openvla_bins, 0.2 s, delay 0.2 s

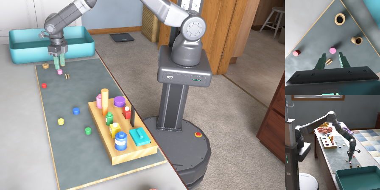R -427 -156 1317, -7 84 54, 25 -51 82, 42. Base. Camera 1400, 8 -83 -55

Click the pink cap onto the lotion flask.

127 129 129 128 128 128 97 128 128 128
